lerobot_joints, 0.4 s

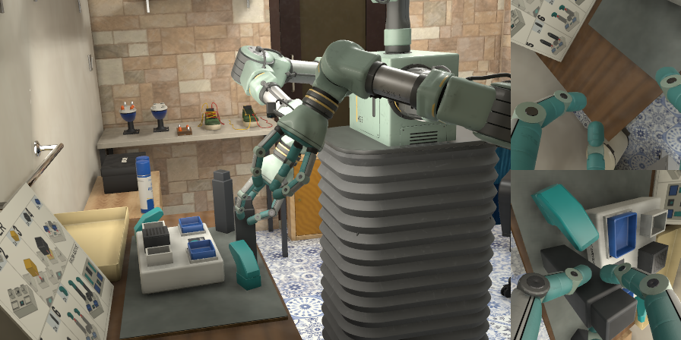R joints 103 -18 -111 99 -144 100 -55, 449 158 926, 59 -4 -81, 66 -55 51, 37, tips 0 -14 146, 12 7 147, -45 26 147. L joints 98 85 -79 132 -135 98 -97, 441 411 1066, 59 5 -81, -32 -90 -29, 62, tips 0 72 147, 17 -10 147, -21 -12 147. Torso joints 349. Base. Camera 615 1320 1334, -16 -96 -25, -98 18 -5
{"right_j1.pos": 102.7, "right_j2.pos": -17.6, "right_j3.pos": -111.0, "right_j4.pos": 99.1, "right_j5.pos": -144.1, "right_j6.pos": 99.8, "right_j7.pos": -54.8, "right_grip.pos": 26, "right_thumb_x.pos": 0.0, "right_thumb_y.pos": -13.9, "right_thumb_z.pos": 146.4, "right_index_x.pos": 12.0, "right_index_y.pos": 6.8, "right_index_z.pos": 146.5, "right_middle_x.pos": -45.3, "right_middle_y.pos": 25.9, "right_middle_z.pos": 146.7, "left_j1.pos": 97.9, "left_j2.pos": 85.1, "left_j3.pos": -78.6, "left_j4.pos": 132.0, "left_j5.pos": -134.9, "left_j6.pos": 97.7, "left_j7.pos": -97.2, "left_grip.pos": 43, "left_thumb_x.pos": 0.0, "left_thumb_y.pos": 72.5, "left_thumb_z.pos": 147.0, "left_index_x.pos": 16.7, "left_index_y.pos": -9.9, "left_index_z.pos": 146.8, "left_middle_x.pos": -21.3, "left_middle_y.pos": -12.3, "left_middle_z.pos": 146.8, "t1.pos": 349.0, "forward.pos": 0.0, "left.pos": 0.0, "turn_left.pos": 0.0}

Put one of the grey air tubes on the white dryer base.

{"right_j1.pos": 102.6, "right_j2.pos": -17.5, "right_j3.pos": -111.1, "right_j4.pos": 99.0, "right_j5.pos": -144.2, "right_j6.pos": 99.6, "right_j7.pos": -54.8, "right_grip.pos": 20, "right_thumb_x.pos": 0.0, "right_thumb_y.pos": -8.9, "right_thumb_z.pos": 146.4, "right_index_x.pos": 8.0, "right_index_y.pos": 4.8, "right_index_z.pos": 146.5, "right_middle_x.pos": -41.3, "right_middle_y.pos": 23.9, "right_middle_z.pos": 146.7, "left_j1.pos": 97.9, "left_j2.pos": 85.1, "left_j3.pos": -78.6, "left_j4.pos": 132.0, "left_j5.pos": -134.9, "left_j6.pos": 97.7, "left_j7.pos": -97.2, "left_grip.pos": 44, "left_thumb_x.pos": 0.0, "left_thumb_y.pos": 72.4, "left_thumb_z.pos": 147.1, "left_index_x.pos": 16.7, "left_index_y.pos": -9.8, "left_index_z.pos": 146.9, "left_middle_x.pos": -21.2, "left_middle_y.pos": -12.4, "left_middle_z.pos": 146.9, "t1.pos": 349.0, "forward.pos": 0.0, "left.pos": 0.0, "turn_left.pos": 0.0}
